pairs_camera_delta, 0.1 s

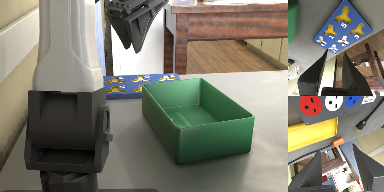R 566 -83 581, -42 51 75, -91 -16 -39, 75. L -26 -105 687, 33 77 54, -56 -30 77, 38. Camera 267, -1 -92 -38

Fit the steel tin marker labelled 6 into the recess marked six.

done
